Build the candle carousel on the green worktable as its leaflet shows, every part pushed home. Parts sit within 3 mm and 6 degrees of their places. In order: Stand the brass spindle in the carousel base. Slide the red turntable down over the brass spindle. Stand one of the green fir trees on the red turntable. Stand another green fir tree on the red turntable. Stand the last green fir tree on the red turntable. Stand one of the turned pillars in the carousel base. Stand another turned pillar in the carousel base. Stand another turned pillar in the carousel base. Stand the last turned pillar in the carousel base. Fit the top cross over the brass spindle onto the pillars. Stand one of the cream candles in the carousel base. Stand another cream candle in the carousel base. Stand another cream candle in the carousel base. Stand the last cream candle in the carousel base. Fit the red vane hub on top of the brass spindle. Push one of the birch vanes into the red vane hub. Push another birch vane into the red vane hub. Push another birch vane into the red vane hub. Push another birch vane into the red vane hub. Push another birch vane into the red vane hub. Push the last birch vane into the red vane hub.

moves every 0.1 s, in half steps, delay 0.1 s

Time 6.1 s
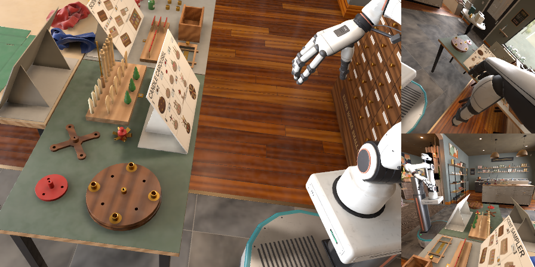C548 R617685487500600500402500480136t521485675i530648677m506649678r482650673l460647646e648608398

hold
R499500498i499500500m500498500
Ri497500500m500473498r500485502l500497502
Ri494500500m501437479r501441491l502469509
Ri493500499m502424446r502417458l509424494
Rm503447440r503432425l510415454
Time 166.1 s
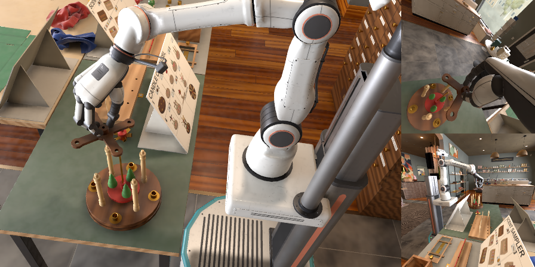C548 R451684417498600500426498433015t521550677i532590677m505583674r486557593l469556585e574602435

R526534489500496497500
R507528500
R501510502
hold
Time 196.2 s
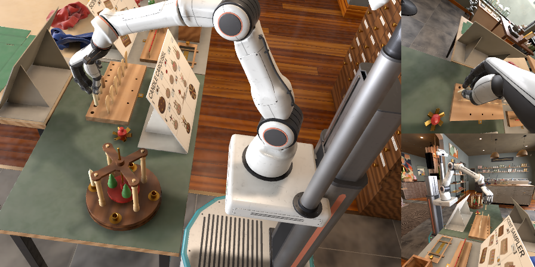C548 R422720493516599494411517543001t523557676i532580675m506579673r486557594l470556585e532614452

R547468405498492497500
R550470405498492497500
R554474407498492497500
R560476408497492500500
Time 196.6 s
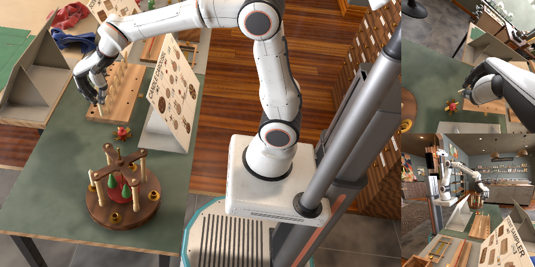C548 R432713472517598495409517538001t523557676i532580675m506579673r486557594l470556585e545607443

R564478410497492500500
R568478412497490500500
R572480414497490500500
R574486418498490501500
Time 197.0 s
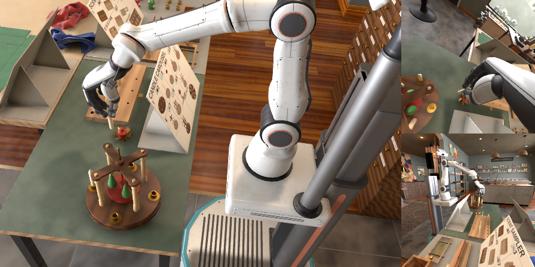C548 R443709455516599496407516533001t523557676i532580675m506579673r486557594l470556585e562602436

R571502427498490501500
R565520439498492501500
R539538465497494500500
R515544487
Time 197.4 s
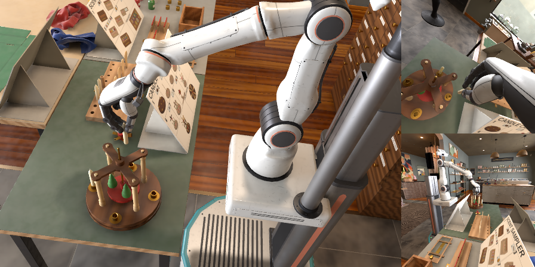C548 R460709437513599498404513526001t523557676i532580675m506579673r486557594l470556585e579602435

R503530500
R501510502
hold
hold
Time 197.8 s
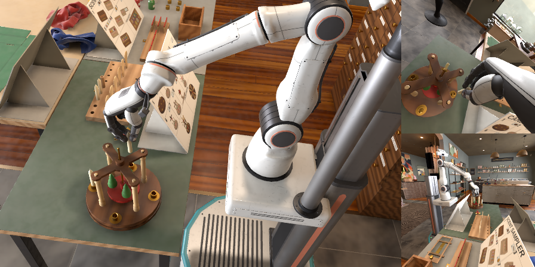C548 R461715436514599497404514524001t523557676i532580675m506579673r486557594l470556585e578602435

hold
hold
R500500503
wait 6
R501512502
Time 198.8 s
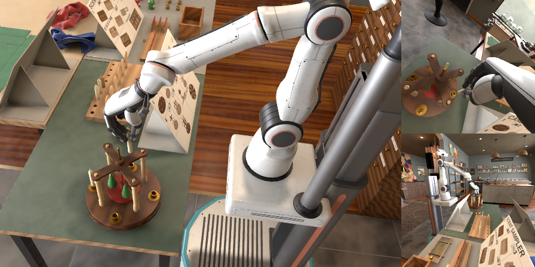C548 R461715436514599497404515524001t523557676i532580675m506579673r486557594l470556585e577602435

R501526502
R501532502
R500530500
R500530500
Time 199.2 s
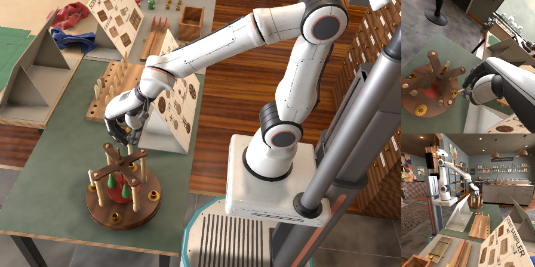C548 R461719436514599497404515524001t523557676i532580675m506579673r486557594l470556585e575602435

R500530500
R501528502
R503530500
R501530502
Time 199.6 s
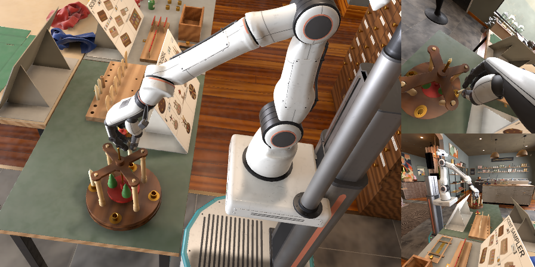C548 R461727436515599497404515524001t523557676i532580675m506579673r486557594l470556585e570602435

R500528500
R501516502
hold
hold
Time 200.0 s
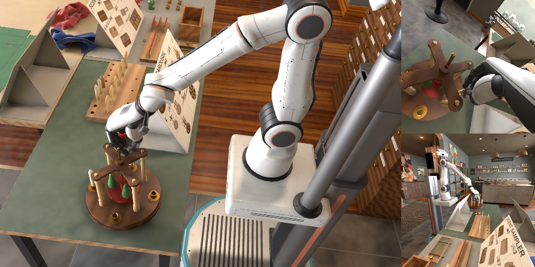C548 R461732436515599496404515524001t523557676i532580675m506579673r486557594l470556585e567602435

hold
R502504499
R502510499
R503512500
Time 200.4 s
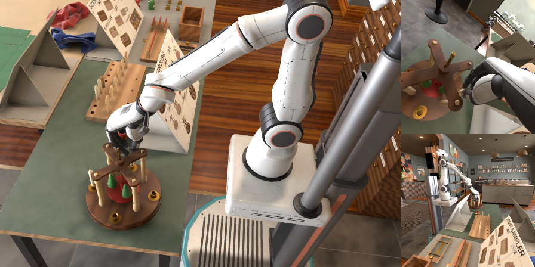C548 R461732436514599497404515524001t523557676i532580675m506579673r486557594l470556585e567602435

R503510500
R503506500
hold
hold
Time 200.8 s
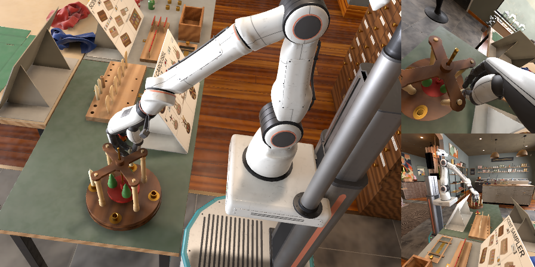C548 R461735436514599497404515524001t523557676i532580675m506579673r486557594l470556585e565602435

R500504500
R500510500
R501514502
R501514502
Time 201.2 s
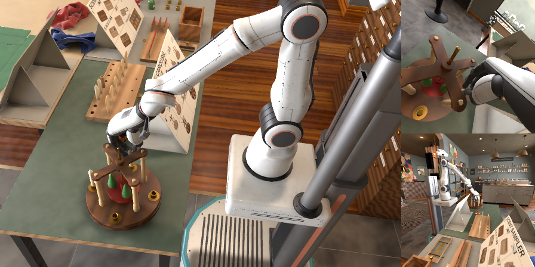C548 R461736436514599497404515524001t523557676i532580675m506579673r486557594l470556585e564602435

hold
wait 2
Rt499507498i499496499m500497499
R503500500t500502500i500499500m500499500
Rt500499500i500501500m500501500
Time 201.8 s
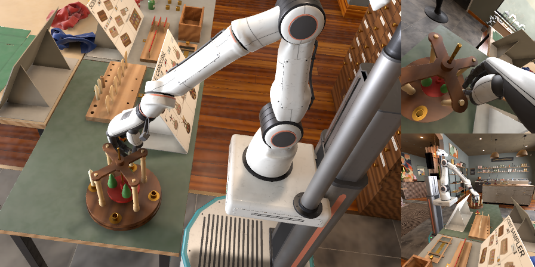C548 R461738436514599497404514524001t523557676i532580675m506578672r486557594l470556585e563602435

Rt500499500i500501500
Rt500498499i500502500m500502500
R501496502t500498500i500503500m500503501
R503476500t500493500i500508501m500508502
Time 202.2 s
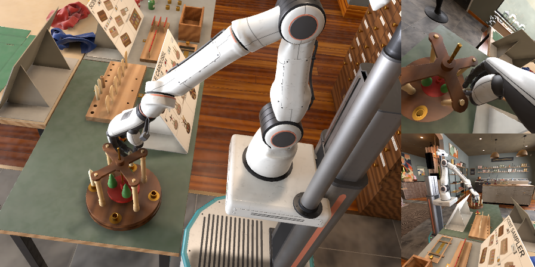C548 R461738436514599497404514524004t523555677i532581676m505579672r486557594l470556585e563602435

R501452502t499489500i501512501m502513503
R497430510t499490500i501509501m502511503
R491424526500502497500i501503501m502505503
R481446560503502493500i501499501m502500502
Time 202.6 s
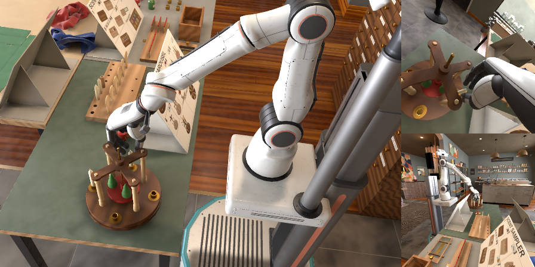C548 R461729436514599497404514525026t522545676i533593677m507592676r486557594l470556585e569602435

R471478590503502490500t500499500i501497501m501498501
R464498604503502490500
R458504606505502494500i500499500m500499500
R453504600
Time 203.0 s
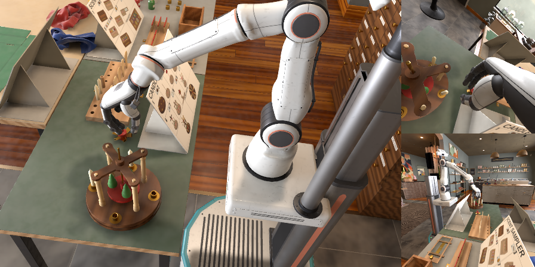C548 R457722450518598498405518526028t522543676i534591678m509592678r486557594l470556585e564602436

R448502596504500499500
R443502592507500500500
R440502592508500501500
R441504593507498503500
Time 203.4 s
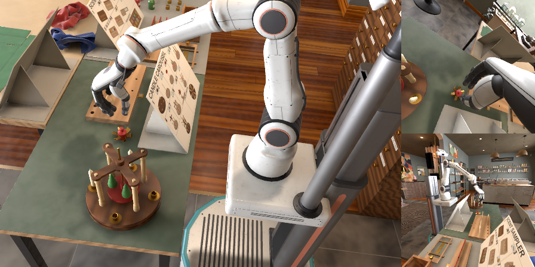C548 R446722471521598499406521527027t522542676i534591678m509591678r486557594l470556585e550605443

R444506594505498504500
R445508596505498504500
R445510596
R445510596504498502500
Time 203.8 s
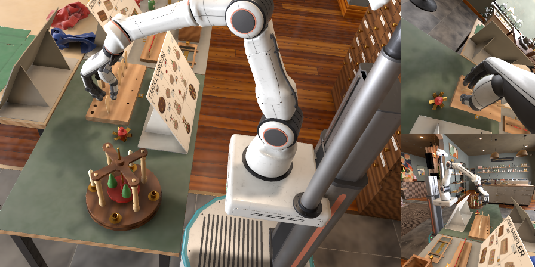C548 R433724492522598503406520526027t522542676i534591678m509591678r486557594l470556585e536612451

R448512596504498502500
R449520593505496504500
R454532587505496507500
R469558559
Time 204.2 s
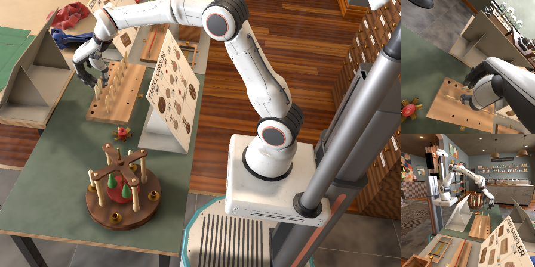C548 R421726512522597504405520525027t522542676i534591678m509591678r486557594l470556585e523623463

R485578530
R494574509
R501554502
R503528498
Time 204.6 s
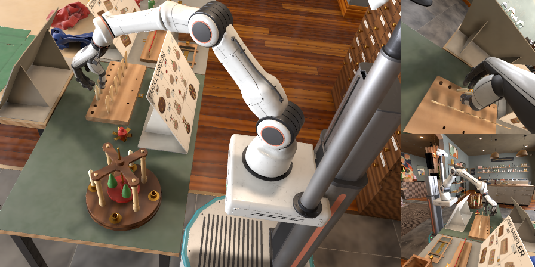C548 R414741524520598505405519523027t522542676i534591678m509591678r486557594l470556585e516633469

R502508499
R502500499501498502500
hold
R502498499
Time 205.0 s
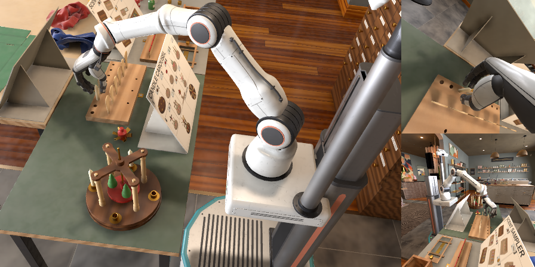C548 R414745524519598506404517523027t522542676i534591678m509591678r486557594l470556585e516634470

hold
hold
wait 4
R503498498
hold
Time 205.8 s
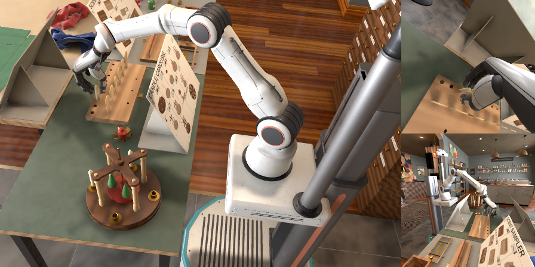C548 R414745524519598506404517523027t522542676i534591678m509591678r486557594l470556585e516634469

hold
R502496499
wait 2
R499496498
R497494500
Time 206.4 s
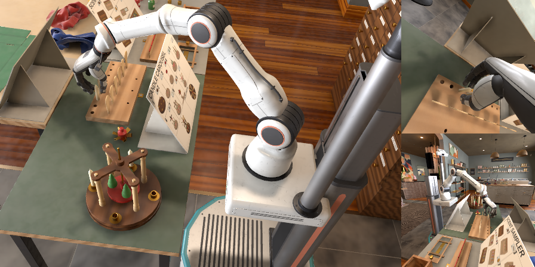C548 R415745523519598506404517523027t522542676i534591678m509591678r486557594l470556585e516633469

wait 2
R502498499
hold
Rt500504501i498497500m499497501
Rt500506500i498494498m499494498
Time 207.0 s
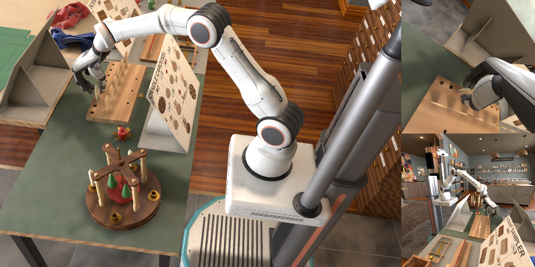C548 R414745523519598506404517523027t522542676i534591678m509591678r486557594l470556585e516634469

Rt500507499i498494498
Rt501509499i499494498m499494498
Rt501508499i499496499m499494497
Rt501507499i499496499m499494497
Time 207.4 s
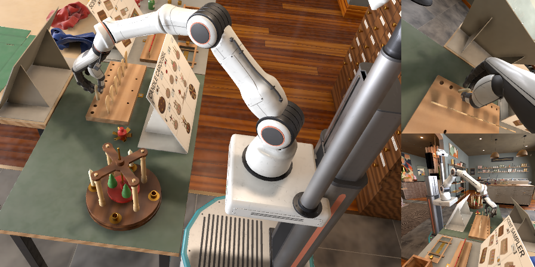C548 R414745523519598506404517523010t522552676i531583676m507584676r486557594l470556585e516634469

Rt501509498i499496499m499494497
Rt500509498i500496499m499494497
Rt500510497i500496499
Rt499512496m500494497
